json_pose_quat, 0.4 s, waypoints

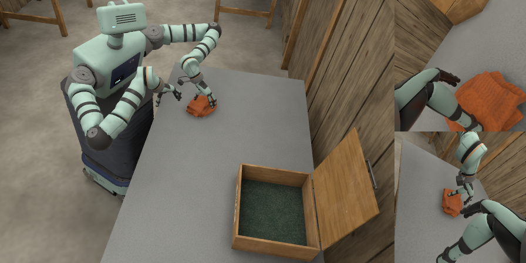R 416 -25 141, 0 0 -100, 42 91 0, 81, tips 13 -11 103, 18 89 104, 3 89 105. L 490 162 38, 0 0 -100, -100 -7 0, 81, tips 12 10 103, 18 -89 104, 3 -90 106. Base. Camera 1043 -808 1049, -34 58 -74, 83 56 5
{"right": {"position": [0.416, -0.025, 0.141], "rotation": [0.000, 0.217, 0.976, 0.000], "gripper": 0.081, "thumb": [0.013, -0.011, 0.103], "index": [0.018, 0.089, 0.104], "middle": [0.003, 0.089, 0.105]}, "left": {"position": [0.490, 0.162, 0.038], "rotation": [0.002, -0.731, 0.682, 0.000], "gripper": 0.081, "thumb": [0.012, 0.010, 0.103], "index": [0.018, -0.089, 0.104], "middle": [0.003, -0.090, 0.106]}, "base": [0.000, 0.000, 0.000]}

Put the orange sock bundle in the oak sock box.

{"right": {"position": [0.415, -0.025, 0.141], "thumb": [0.013, -0.010, 0.103], "index": [0.018, 0.090, 0.104], "middle": [0.004, 0.090, 0.105]}, "left": {"position": [0.490, 0.162, 0.011], "thumb": [0.012, 0.009, 0.104], "middle": [0.003, -0.089, 0.105]}}
